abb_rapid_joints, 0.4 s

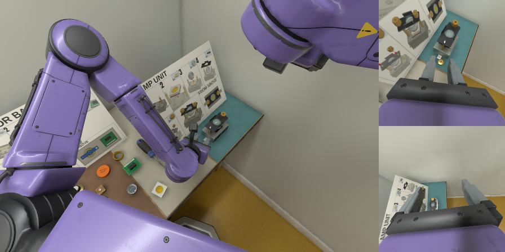R joints 149 23 71 110 57 107 65, 483 -70 467, 74 -27 -62, -34 -94 0, 94. L joints 114 18 40 136 -2 87 110, 433 76 107, 78 -9 -62, -12 -99 0, 32. Torso joints 820. Base. Head 18 56. Camera 117 22 674, 53 17 -83, 31 -95 0
T_ROB_R: MoveAbsJ [148.7,22.7,71.4,110.5,57.0,107.2,64.9], vmax, fine, tool0;
T_ROB_R: g_MoveTo 94.0;
T_ROB_L: MoveAbsJ [114.1,18.0,39.8,135.9,-1.6,87.4,109.5], vmax, fine, tool0;
T_ROB_L: g_MoveTo 31.6;
Set_torso [820.1];
Set_base [0.0,0.0,0.0];
Set_head [18.1,55.9];

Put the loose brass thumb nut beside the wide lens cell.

T_ROB_R: MoveAbsJ [148.7,22.7,71.4,110.5,57.0,107.3,65.0], vmax, fine, tool0;
T_ROB_L: MoveAbsJ [105.2,13.4,33.5,128.7,-14.5,87.7,114.3], vmax, fine, tool0;
